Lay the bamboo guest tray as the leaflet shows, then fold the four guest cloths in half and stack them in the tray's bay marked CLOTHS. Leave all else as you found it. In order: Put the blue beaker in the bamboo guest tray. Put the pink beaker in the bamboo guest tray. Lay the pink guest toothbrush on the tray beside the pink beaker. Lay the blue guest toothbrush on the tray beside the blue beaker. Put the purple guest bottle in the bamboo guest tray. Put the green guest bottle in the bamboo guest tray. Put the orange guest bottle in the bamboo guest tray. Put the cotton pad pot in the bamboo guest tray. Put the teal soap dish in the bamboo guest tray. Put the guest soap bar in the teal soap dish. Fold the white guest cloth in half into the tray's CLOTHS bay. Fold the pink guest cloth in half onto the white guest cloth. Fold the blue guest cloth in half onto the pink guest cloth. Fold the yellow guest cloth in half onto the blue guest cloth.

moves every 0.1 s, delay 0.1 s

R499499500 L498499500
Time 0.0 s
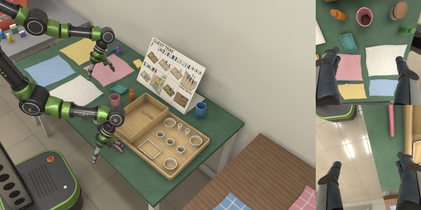C546 R439799459500600500583500556126t500425646i512574647m488574647e369723474 L419775579500600500417500444126t500575645i512426647m488426647e352693577

R500499501500501499500 L498499501
R501499501499502498500 L499499503500501499500t500499500i500501500m500501500
R505499502499503496500 L500499507500502497500t500497501i500502501m500502501
R509499503498505493500t500501500i500499500m500499500 L501499512499503495500t500493503i500505502m500505502
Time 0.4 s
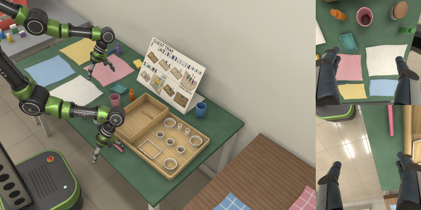C546 R439799459501600499584499554126t500425646i512574647m488574647e369723474 L420775580501600500416501445126t500574646i512427647m488427647e352693578

R514499504497508490500t500503501i500498501m500498501 L503499518499504494500t500497501i500502501m500502501
R517498506496511488500t500507503i500495502m500495502 L505499523499505492500t500493502i500506502m500506502
R520497507496514486500t500502501i500498501m500498501 L506499528499507491500t500502499i500499499m500499499
R522497508497515485500t500506502i500495501m500495501 L506499533500509489500t500491502i500507502m500507502
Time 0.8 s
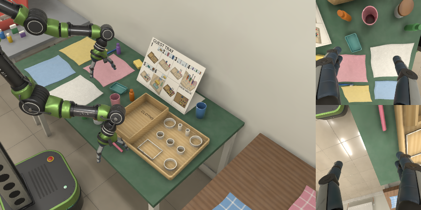C546 R445799460513599494589491545123t500430648i512570648m488570648e369723475 L422775586509600498414507450120t500568648i512431648m488431648e350694581

R522496508497516484500t500499500i500501500m500501500 L506499537500510488500t500501498i500500498m500500498
R521496507497516484500t500508502i500494502m500494502 L505499539500511488500i500501499m500501499
R519495508498516484500t500497499i500502499m500502499 L504497540501511488500t500502497i500500498m500500498
R519494508498517485500t500507501i500494501m500494501 L502497541502512488500t500499500i500500499m500500499
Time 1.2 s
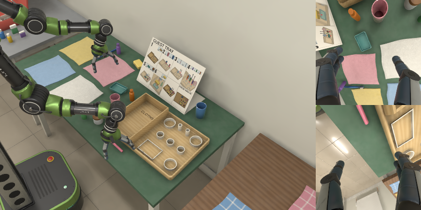C546 R452798462527596488592478531117t500434649i512568649m488568649e369723475 L424775597520598496410516459118t500568646i512433647m488433647e348696584

R518493508499517485500t500496497i500502498m500502498 L500496540502512489500t500488503i500509502m500509502
R517492508500518486500t500503500i500498500m500498500 L499496541502512489500t500497500i500502500m500502500
R515492508501518486500t500512502i500491502m500491502 L497495541503513490500t500489502i500508502m500508502
R514492509501518487500t500501500i500500499m500500499 L495494541504513490500t500503498i500500499m500500499
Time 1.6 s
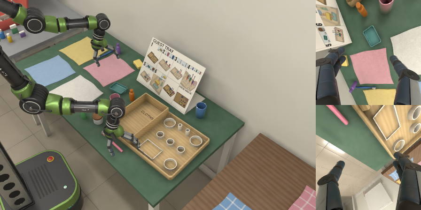C546 R460796465540589479592461511111t500437648i512565649m488565649e368723476 L426774612532594494408530473105t500560647i512438648m488438648e344698591

R513492509501518487500t500505501i500496501m500496501 L492494541504513491500t500501498i500501498m500501498
R512491509502519487500t500494498i500505498m500505498 L490494542504513492500t500502498i500500498m500500498
R510492509503519488500t500503500i500498500m500498500 L488494542505514493500t500498499i500502499m500502499
R509492510503519488500t500496498i500503499m500503499 L487494541505514493500t500493501i500505501m500505501
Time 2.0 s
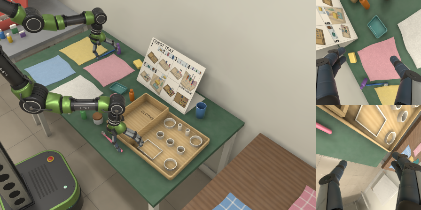C546 R464793468547583471585449491109t500438648i512564648m488564648e367723477 L424772625540591493409539489103t500560646i512440647m488440647e340700595

R508492510504519489500t500506501i500495501m500495501 L484494540505514494500t500484501i500513501m500513501
R507492510504519490500t500498499i500501499m500501499 L482494539506514495500t500497500i500503500m500503500
R506492510505519490500t500506501i500495501m500495501 L480494538506514496500t500490500i500509500m500509500
R504493511506520491500t500496499i500503499m500503499 L479493538507514496500t500503499i500499499m500499499
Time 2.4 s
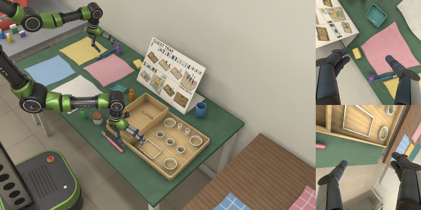C546 R467791471549579464575440471105t500440648i512562648m488562648e367723478 L419771638545589491411545506086t500551646i512448647m488448647e335702599

R503493511506520491500t500505500i500496500m500496500 L477493537507514497500t500500499i500501500m500501500
R502494512507520492500t500496497i500502498m500502498 L475494536507514498500i500500499m500500499
R501494512507520492500t500500499i500500499m500500499 L474494535506514499500i500501500m500501500
R500494513507520493500t500510501i500492501m500492501 L473494534506513499500
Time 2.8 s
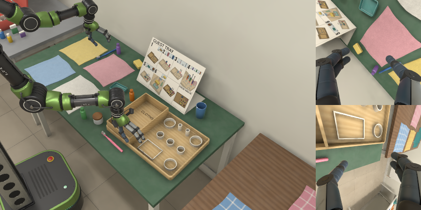C546 R468789474548577458560436451105t500439646i512561647m488561647e367723479 L412769650546588490415547523084t500551646i512450647m488450647e330704602

R499495513508520493500t500500499i500501500m500501500 L472495533507513500500t500498500i500502500m500502500
R499495514508520494500t500503500i500498500m500498500 L470495532507513501500t500493500i500505500m500505500
R497496514509520494500t500493498i500503498m500503498 L469495531507513502500t500497500i500502500m500502500
R497496515509520495500t500496499i500503499m500503499 L468494530507512503500t500489500i500508500m500508500
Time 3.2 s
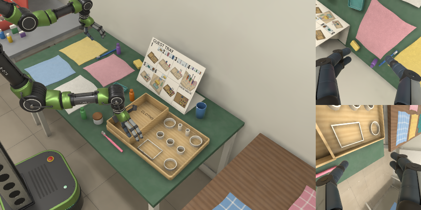C546 R468788479543577454542437434099t500443647i512559648m488559648e366724479 L403767661544589489419544539076t500546646i512453647m488453647e326706605

R496497516510519496500t500499499i500502499m500502499 L468494528506512503500t500499500i500503500m500503500
R496496517510519496500t500499500 L467494528506511504500t500494500i500505500m500505500
R495497518511519497500t500501500i500498500m500499500 L466495526506511504500t500501500i500501500m500501500
R494497518511520497500t500506501i500495501m500495501 L465494526506511505500t500499500
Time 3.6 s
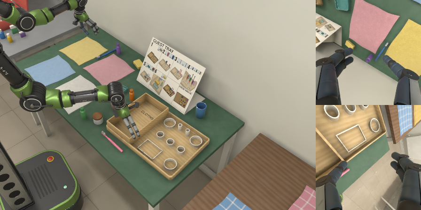C546 R467787484537581454523444420103t500440646i512560647m488561647e366724480 L393766671539592490424538552067t500541646i512458647m488458647e321707607

R493498519511520498500t500502500i500499500m500498500 L464494525506511505500t500498500i500502500m500502500
R493498520511519498500t500507501i500494501m500494501 L464494524506511506500t500494500i500504500m500504500
R493497521512519499500t500500499i500500499m500500499 L463495523506510506500t500498500i500502500m500502500
R493497522513519500500t500505500i500496500m500497500 L463494522505510506500t500491498i500507499m500507499
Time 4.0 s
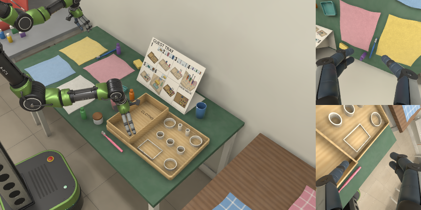C546 R465787491529586457503454411093t500446646i512556647m488556647e365724481 L381764679532594492429530564061t500538646i512460647m488460647e317709608

R492497523513519500500t500499499i500501499m500501499 L462494521505509507500t500499500i500504500m500504500
R492497524513518501500t500498500i500499500m500499500 L463493520505509507500t500495500i500504500m500504500
R492497524513518501500 L462494519505509508500t500491499i500507500m500507500
R492497525513518502500t500499500 L462493518504509508500t500499500i500501500m500501500
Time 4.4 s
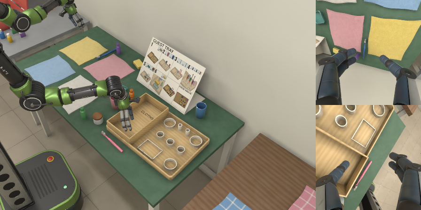C546 R463786499520591465484468407094t500444646i512555647m488556647e365724481 L369762686524597494434521572049t500532645i512465646m488465646e313710609

R491496526514518502500t500503500i500498500m500498500 L461493518504509509500t500500501i500501500m500501500
R491496527514517502500t500507500i500496500m500496500 L461492517504509509500t500502501i500501500m500501500
R491495527514517503500t500502500i500498500m500498500 L461492516504508509500t500498500
R491494528515517504500t500499500 L461492515504507509500t500493498i500505499m500505499
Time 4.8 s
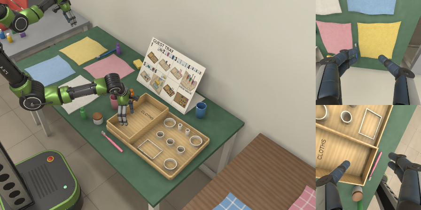C546 R460785507512596474468479408088t500448646i512553647m488553647e364724482 L358760692515599496440513579048t500532646i512467646m488467646e311711610

R491494528515517504500 L463493514503507509500t500498500i500501500m500501500
R492493528515516504500 L466493512503506508500t500494499i500505500m500505500
R492493526513514504500t500502500i500498500m500498500 L471494510502505507500t500502501i500502501m500502501
R493493523512512504500t500506500i500495500m500495500 L476494507502504506500t500497500i500503500m500503500
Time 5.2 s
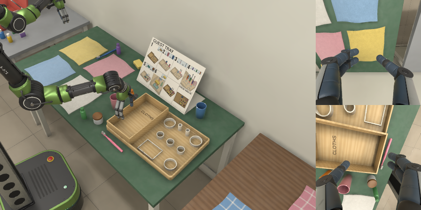C546 R457783518504599490450494414089t500447646i512553647m488553647e363724482 L345758697505600499445504584038t500526645i512471646m488471646e307712610

R494495518509510504500t500502500i500498500m500498500 L481495505501503505500t500503501i500501500m500501500
R496496513507507503500t500498500i500501500m500501500 L486496503501503503500
L492497502
R499498503
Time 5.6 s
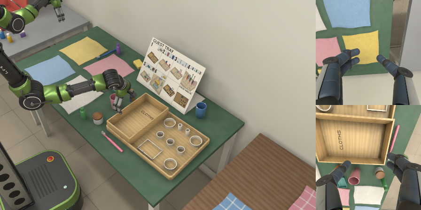C546 R456782523500600499442499418087t500448646i512551647m488551647e363724482 L340757699501600500448501586040t500529646i512472646m488472646e305713610

R499499501501501500500 L498499499
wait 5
R499499498
L499498498
hold
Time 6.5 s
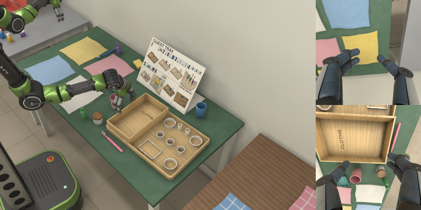C546 R456782523500600500441500419088t500447646i512552647m488552647e363724482 L340757699500600500448501586040t500529646i512472646m488472646e305713610

hold
hold
hold
B502498501
B506492502
